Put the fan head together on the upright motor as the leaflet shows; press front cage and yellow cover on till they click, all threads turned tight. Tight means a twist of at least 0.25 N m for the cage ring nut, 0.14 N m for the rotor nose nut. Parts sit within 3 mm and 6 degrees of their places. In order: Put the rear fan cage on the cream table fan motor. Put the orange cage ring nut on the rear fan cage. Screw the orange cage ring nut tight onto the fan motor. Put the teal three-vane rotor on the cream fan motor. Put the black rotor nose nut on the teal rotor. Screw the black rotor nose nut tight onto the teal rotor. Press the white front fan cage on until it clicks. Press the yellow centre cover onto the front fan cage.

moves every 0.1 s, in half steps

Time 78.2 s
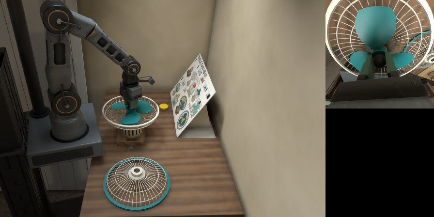C534 R473681517501600500559500419028e415575490

R497500497500542500500
R497500497500538500500
R497500497500538500500
R497500497500544500500
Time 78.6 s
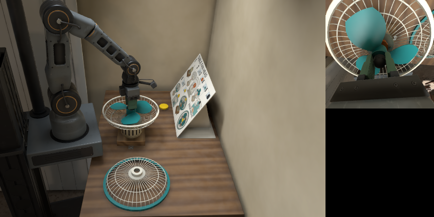C534 R473681517501600500531500405028e415575490

R497500497500572500500
R497500497500600500500
R497500497501614501500
R497500497501616501500
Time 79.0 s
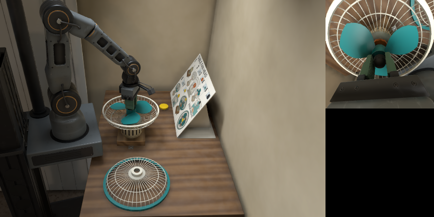C534 R473681517501600500464500407028e415575490

R497500497500616500500
R497500497500616500500
R497500497500618500500
R497500497501618499500
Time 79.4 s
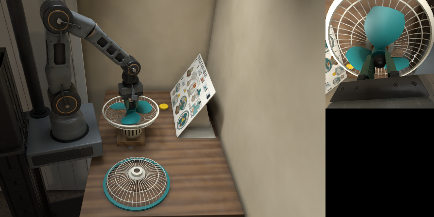C534 R473681517500600500405500470028e415575490

R497500497501616499500
R497500497500618500500
R497500497500618500500
R496500498500608500500
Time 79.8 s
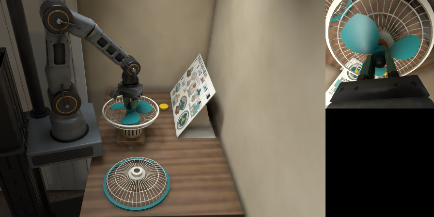C534 R473681517500600500417500555028e415575490

R497500497500566500500
R497500497500524500500
hold
hold
